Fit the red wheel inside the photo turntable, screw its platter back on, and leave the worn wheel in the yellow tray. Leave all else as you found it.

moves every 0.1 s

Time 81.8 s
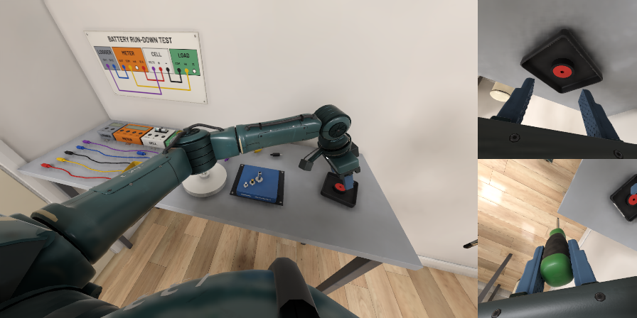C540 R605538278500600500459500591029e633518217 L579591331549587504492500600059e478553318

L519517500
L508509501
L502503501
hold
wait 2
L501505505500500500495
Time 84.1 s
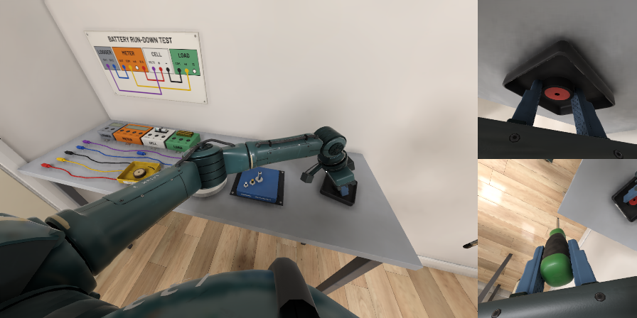C540 R605538278500600500459500591029e633518217 L583604333550587504492500600039e484560314

L494467500
L486459499
L471458499
L457463499
L443476500
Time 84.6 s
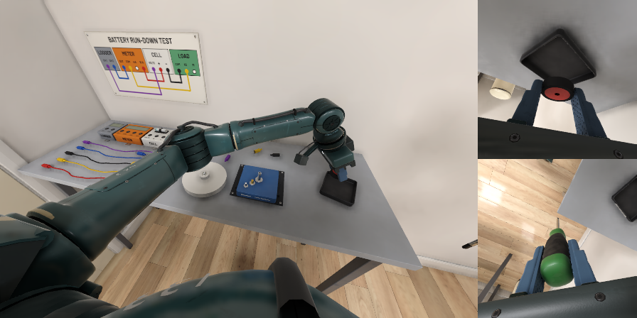C540 R605539278500600500459500591029e633519217 L572585333550587504492500600039e473552320

L436489499e439501514
L432497499e434503509
L431500499
L432501498
L431501499
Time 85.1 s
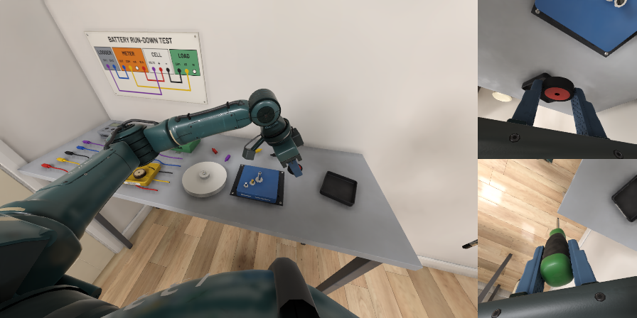C540 R605539278500600500459500591029e633519217 L538582332550587504492500600039e440554324

L431500499
L434502499
L446510499500500501500e448500479
L461519499
L479522499
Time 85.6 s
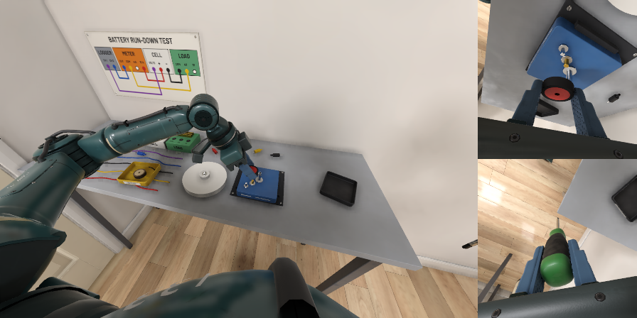C540 R605539278500600500459500591029e633519217 L509586331549587504492500600039e412556314

L493520500
L499512500
hold
hold
hold
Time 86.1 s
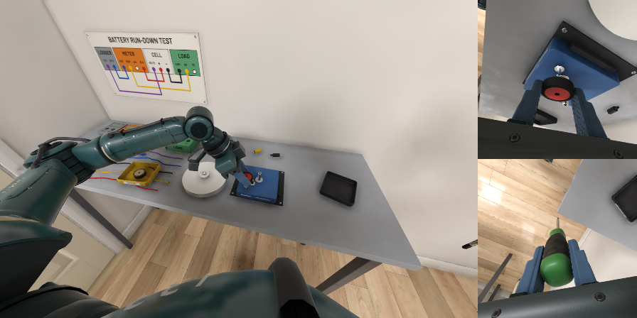C540 R605539278500600500459500591029e633519217 L507591331549587504492500600039e409558313

L500505500
L499509499
L499511499
L499510499
L500510500
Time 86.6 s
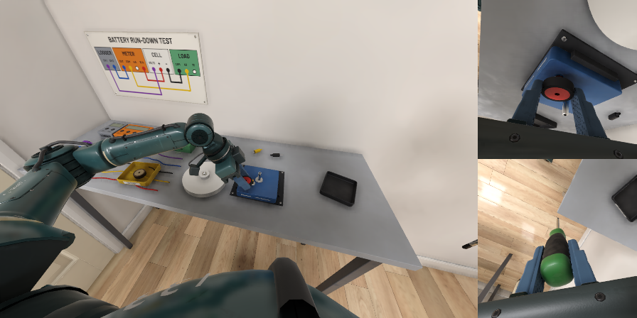C540 R605539278500600500459500591029e633519217 L507595331549587504492500600039e409560312

L500509500
L499510500
L499508500
L499505500
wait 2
L499503500
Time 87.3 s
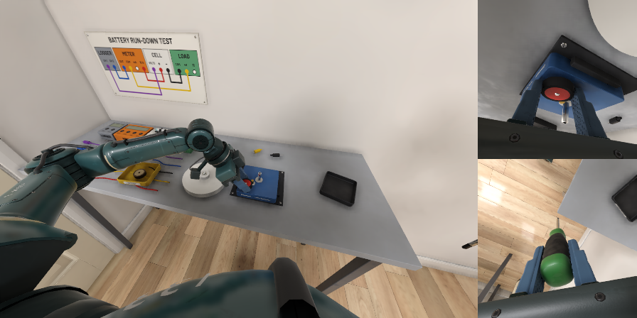C540 R605539278500600500459500591029e633519217 L507598331550587504492500600039e408561311

L499501500500500501513
hold
hold
hold
L500498500
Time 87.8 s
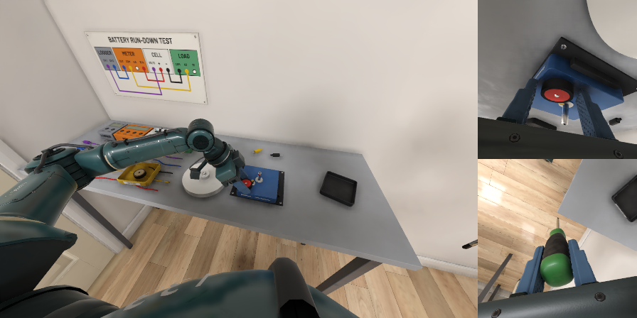C540 R605539278500600500459500591029e633519217 L507598331549587504492500600052e408561311

L500492500
L499483501
L494472502500501502500
L486466505500503506503
L469475513500506513500
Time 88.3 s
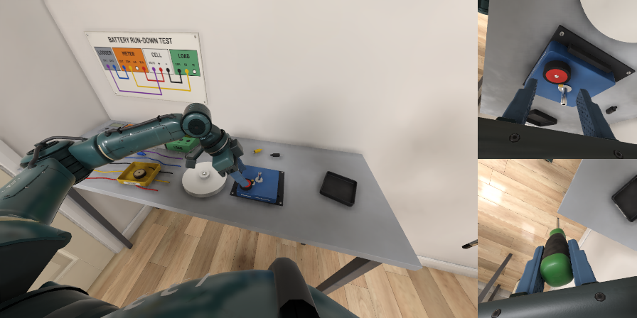C540 R605539278500600500459500591029e633519217 L504588332546589503494500600055e409556313

L453490520500510520500
L444500523500511524500
L443502524501511525500
L448506522502510523500
L456510519502509519500
